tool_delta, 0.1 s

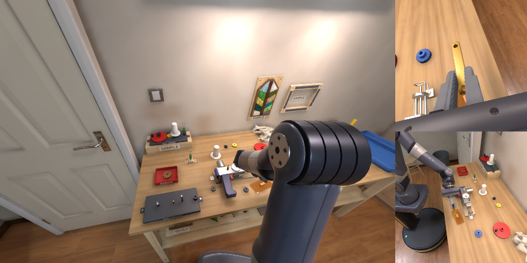R 359 548 397, 77 62 16, 19 0 -98, 13. Base. Camera 1501, 0 59 81, 100 0 0

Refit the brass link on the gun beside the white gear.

R481462474500501499487 B500500500
